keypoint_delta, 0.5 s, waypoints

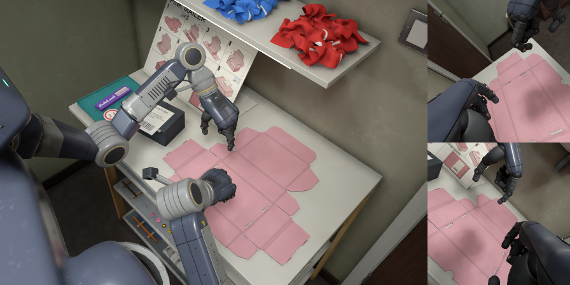R 28 774 486, 7 99 10, 54 -12 83, 29, tips 16 16 107, 16 78 108, 6 43 74, -10 40 66, -22 39 60. L 43 760 669, 0 100 0, -76 0 65, 49, tips 15 -3 124, 16 -91 125, 6 -44 74, -10 -40 66, -21 -39 59. Base. Camera 925, 3 76 65, 100 -4 0

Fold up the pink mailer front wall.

R500604499503500504498501497t500500500i500500500m500500500r500500500l500500501 L500604500t500500500i500500500m500500500r500499500l501501500 B500500500
